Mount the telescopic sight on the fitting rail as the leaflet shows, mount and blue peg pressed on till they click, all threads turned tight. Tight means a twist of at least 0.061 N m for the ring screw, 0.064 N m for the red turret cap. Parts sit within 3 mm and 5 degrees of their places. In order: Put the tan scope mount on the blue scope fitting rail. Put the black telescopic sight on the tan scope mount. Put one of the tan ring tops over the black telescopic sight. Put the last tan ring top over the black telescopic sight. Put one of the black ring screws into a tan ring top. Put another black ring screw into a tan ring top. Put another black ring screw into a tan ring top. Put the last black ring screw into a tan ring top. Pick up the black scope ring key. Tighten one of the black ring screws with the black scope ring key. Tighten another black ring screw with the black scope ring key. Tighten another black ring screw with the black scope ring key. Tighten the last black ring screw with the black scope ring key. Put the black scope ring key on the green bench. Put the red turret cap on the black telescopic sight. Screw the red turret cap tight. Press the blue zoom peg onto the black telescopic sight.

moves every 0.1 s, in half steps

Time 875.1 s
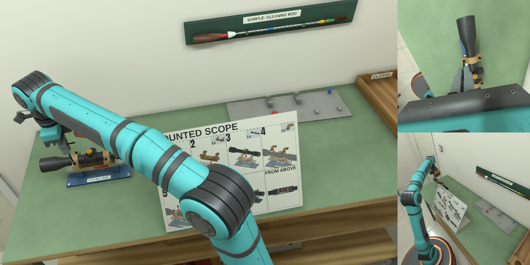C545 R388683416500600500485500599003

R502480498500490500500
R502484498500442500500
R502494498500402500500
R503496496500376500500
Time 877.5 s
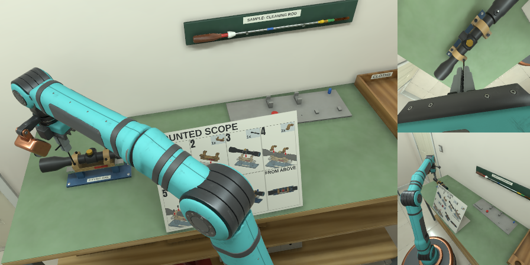C545 R388681416500600500594500467003

R501496497500352500500
R500496498500360500500
R500498498500374500500
R501500498500408500500
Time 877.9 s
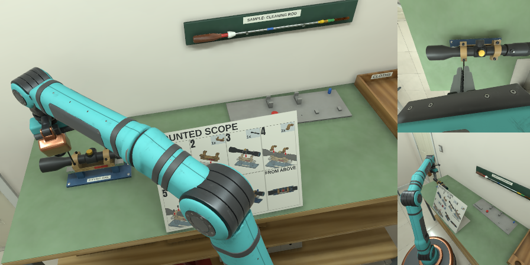C545 R388681416500600500591500542003

R503504499
R504506498
R504508498503492500500
R502506497
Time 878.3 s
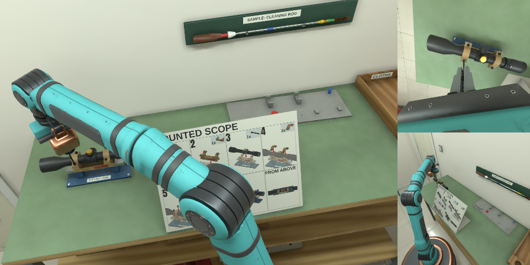C545 R388683416500600500579500562003

hold
R501502498500500500500
hold
hold
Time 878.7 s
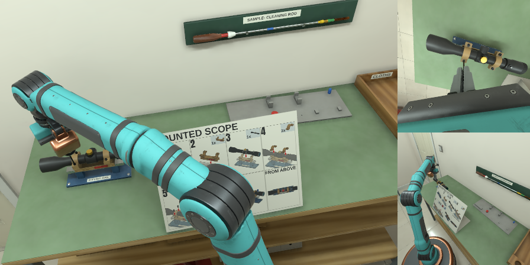C545 R388683416500600500578500563003

R503498500500534500500
R503498500500568500500
R503498500500606500500
R503498499500628500500
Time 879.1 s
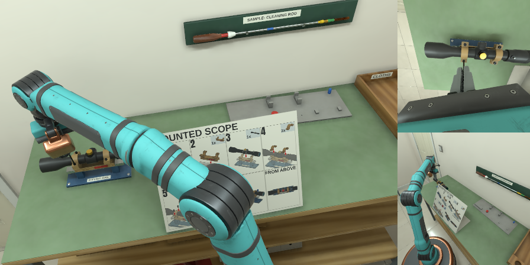C545 R388683416500600500592500538003

R504498500502640501500
R504498499502646500500
R504498498502648502500
R504498497502650502500
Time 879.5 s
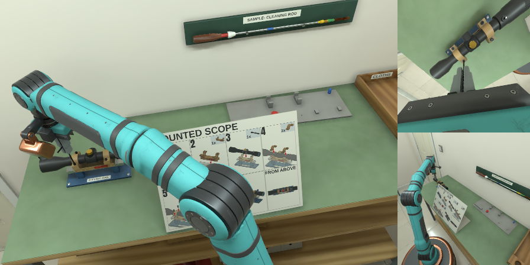C545 R388683416501600500593499462003

R503498497501650502500
R503498498500650500500
R503498497500650500500
R502498497500650500500
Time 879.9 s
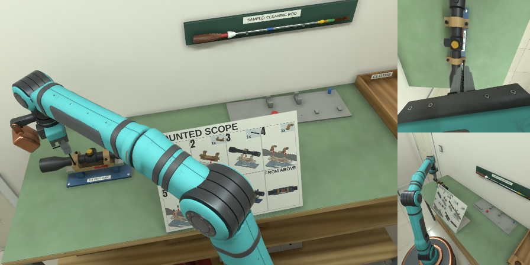C545 R388683416501600500535499406003

R503498497502650501500
R503498496502650500500
R502498496502650500500
R501498496500650500500
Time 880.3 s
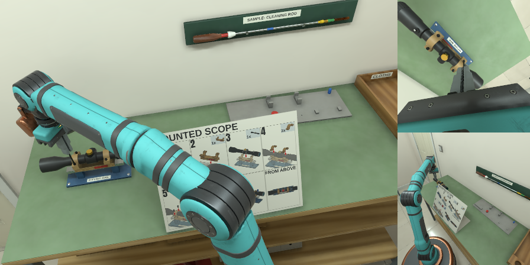C545 R388684416500600500456500410003

R501498497500650500500
R500498497500650500500
R500498497500650500500
R501498498501650498500
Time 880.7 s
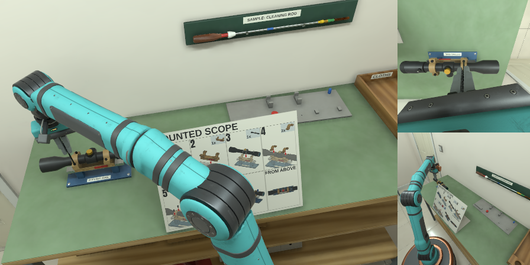C545 R388684415500600499408500462003

R501498498500650500500
R500498498500650500500
R500498500500650500500
R500498500500648500500
